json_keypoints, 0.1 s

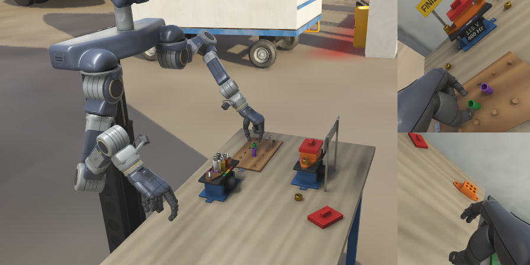R 383 -392 1007, 0 0 -100, 100 1 0, 69, tips 15 5 125, 24 88 126, 6 89 126, -10 40 66, -21 39 60. L 375 327 918, 1 0 -100, -100 -1 -1, 15, tips 15 -26 125, 15 -68 126, 6 -44 74, -10 -40 66, -21 -39 60. Base. Camera 992 -1176 1668, -47 79 -40, 87 48 -7
{"right": {"points": [383.2, -391.8, 1126.8, 338.6, -392.5, 1006.9, 427.3, -391.2, 1006.7], "thumb": [15.0, 4.8, 124.5], "index": [24.0, 88.4, 125.7], "middle": [6.5, 88.6, 125.6], "ring": [-10.1, 40.2, 65.8], "little": [-21.1, 38.9, 59.8]}, "left": {"points": [374.6, 326.8, 1037.6, 358.0, 326.8, 917.5, 392.8, 327.3, 917.7], "thumb": [15.3, -25.8, 124.7], "index": [15.0, -67.8, 125.5], "middle": [6.2, -43.5, 73.8], "ring": [-10.1, -40.4, 65.7], "little": [-20.9, -38.7, 59.7]}, "base": [0.0, 0.0, 0.000]}

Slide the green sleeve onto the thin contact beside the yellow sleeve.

{"right": {"points": [383.2, -391.8, 1126.7, 338.2, -392.5, 1006.8, 427.6, -391.3, 1006.6], "thumb": [14.9, 4.7, 124.6], "index": [24.0, 88.6, 125.7], "middle": [6.4, 88.8, 125.7], "ring": [-10.2, 40.2, 65.8], "little": [-21.5, 38.9, 60.0]}, "left": {"points": [374.5, 327.0, 1029.1, 357.8, 327.0, 909.0, 392.7, 327.5, 909.2], "thumb": [15.2, -25.8, 124.7], "index": [14.8, -68.2, 125.4], "middle": [6.1, -43.7, 74.1], "ring": [-10.1, -40.4, 65.2], "little": [-20.6, -38.8, 59.7]}}
